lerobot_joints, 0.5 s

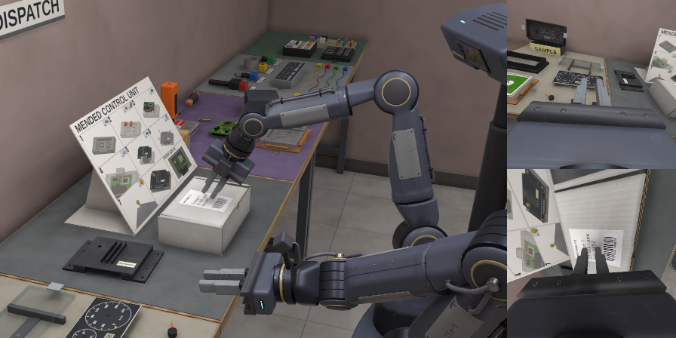R joints -11 18 -6 90 -25 47 104, 564 -243 103, 47 -1 -89, -89 1 -47, 13. L joints -3 -14 20 147 -137 41 139, 414 187 163, 98 4 -18, 5 -100 7, 16. Torso joints 346. Base. Camera 121 1017 788, 23 -88 -42, -96 -27 3
{"right_j1.pos": -10.6, "right_j2.pos": 17.9, "right_j3.pos": -6.5, "right_j4.pos": 90.3, "right_j5.pos": -25.4, "right_j6.pos": 47.2, "right_j7.pos": 103.7, "right_grip.pos": 12, "left_j1.pos": -2.7, "left_j2.pos": -13.6, "left_j3.pos": 20.0, "left_j4.pos": 147.3, "left_j5.pos": -137.2, "left_j6.pos": 40.8, "left_j7.pos": 138.6, "left_grip.pos": 15, "t1.pos": 345.7, "forward.pos": 0.0, "left.pos": 0.0, "turn_left.pos": 0.0}

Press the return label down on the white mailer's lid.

{"right_j1.pos": -10.9, "right_j2.pos": 15.7, "right_j3.pos": -7.3, "right_j4.pos": 96.3, "right_j5.pos": -26.8, "right_j6.pos": 43.6, "right_j7.pos": 105.5, "right_grip.pos": 12, "left_j1.pos": -2.6, "left_j2.pos": -13.5, "left_j3.pos": 20.0, "left_j4.pos": 147.3, "left_j5.pos": -137.2, "left_j6.pos": 40.8, "left_j7.pos": 138.6, "left_grip.pos": 15, "t1.pos": 345.8, "forward.pos": 0.0, "left.pos": 0.2, "turn_left.pos": 0.0}
